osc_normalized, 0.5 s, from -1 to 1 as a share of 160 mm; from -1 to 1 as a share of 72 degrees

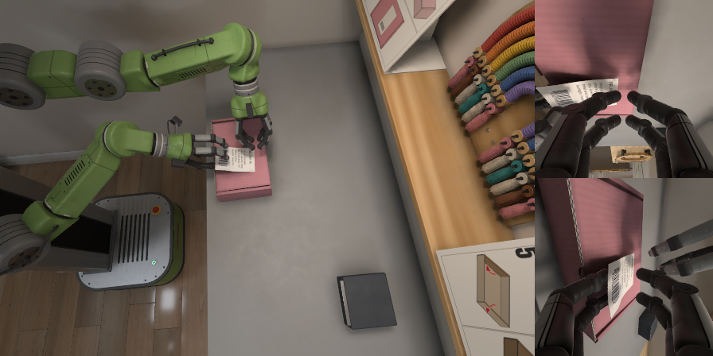R 585 88 116, 81 2 -59, 59 1 81, 31, tips 18 -23 147, 18 24 147, -18 24 147, -18 -24 146. L 689 110 132, 4 -45 -89, 100 2 3, 7, tips 18 11 147, 18 -12 147, -18 -11 146, -18 10 147. Base. Camera 701 -250 799, 1 35 -94, 99 -10 -2

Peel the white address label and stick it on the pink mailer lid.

[-0.021, -0.210, 0.001, 0.000, 0.000, 0.000, 0.50, 0.000, 0.000, 0.000, 0.000, 0.000, 0.000, 0.000, 0.000, 0.000, 0.000, 0.000, 0.000, -0.021, -0.212, 0.001, 0.000, 0.000, 0.000, 0.89, 0.000, 0.000, 0.000, 0.000, 0.000, 0.000, 0.000, 0.000, 0.000, 0.000, 0.000, 0.000, 0.023, 0.224, 0.000]
